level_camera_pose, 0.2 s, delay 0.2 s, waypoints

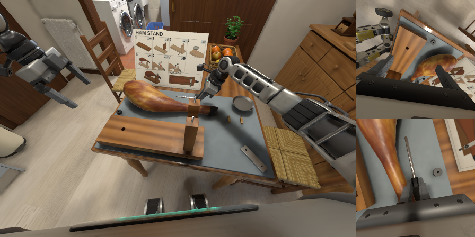R 110 436 460, -39 91 10, 23 0 97, 16. L -331 272 318, 34 94 3, -9 0 100, 110. Base. Head -5 53. Camera 1269, 0 80 60, 100 0 0
R527609365461591510523500597016 L417568329534594503491500600110 B500500500 E500500

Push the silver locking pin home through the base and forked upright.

R526584356464591521551500586000 B499500500
